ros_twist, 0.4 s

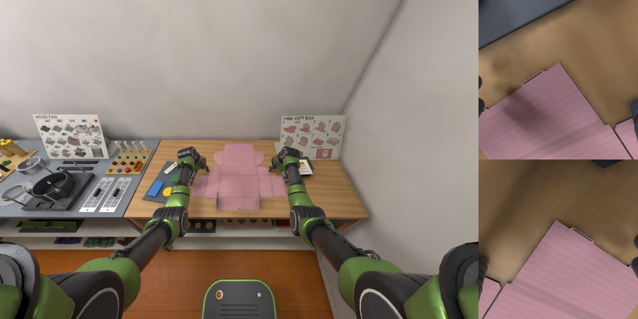R 702 -246 27, -8 -17 -98, -76 -63 17, 126, tips 0 -74 146, 12 74 147, -12 74 147. L 700 252 27, -8 17 -98, 76 -62 -17, 126, tips 0 74 146, 12 -74 147, -12 -74 147. Base. Head 0 48. Camera 114 0 838, 67 0 -74, 0 -100 0

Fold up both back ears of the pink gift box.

right_twist: {linear: {x: 0.000, y: 0.005, z: 0.015}, angular: {x: 0.02, y: -0.01, z: 0.00}}
right_gripper: {position: 0.126}
right_thumb: {thumb_x: 0.000, thumb_y: 0.000, thumb_z: 0.000}
right_index: {index_x: 0.000, index_y: 0.000, index_z: 0.000}
right_middle: {middle_x: 0.000, middle_y: 0.000, middle_z: 0.000}
left_twist: {linear: {x: 0.000, y: 0.000, z: 0.000}, angular: {x: 0.00, y: 0.00, z: 0.00}}
left_gripper: {position: 0.126}
left_thumb: {thumb_x: 0.000, thumb_y: 0.000, thumb_z: 0.000}
left_index: {index_x: 0.000, index_y: 0.000, index_z: 0.000}
left_middle: {middle_x: 0.000, middle_y: 0.000, middle_z: 0.000}
cmd_vel: {linear: {x: 0.000, y: 0.000}, angular: {z: 0.000}}
head: {pan: 0.00, tilt: 0.00}
